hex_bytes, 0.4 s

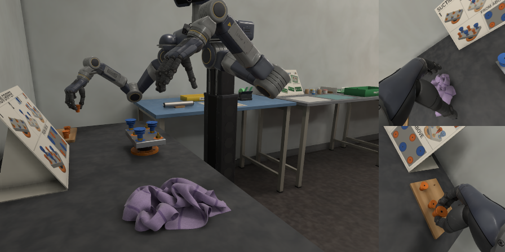R -546 217 1245, -1 100 0, -56 0 -83, 13, tips 15 32 124, 24 60 126, 6 60 124, -10 43 56, -22 41 51. L -35 73 762, 0 100 0, 84 0 54, 96, tips 15 12 123, 21 -106 124, 4 -106 125, -13 -107 122, -28 -104 102. Base. Camera 1213, 0 25 97, 100 0 0

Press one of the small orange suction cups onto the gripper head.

C877497787EE8027C1FEA8008037F18087EF7F07F87F37F68008008008008008007FC801801800800800000800800800800800800800800800800800800800800800800800800
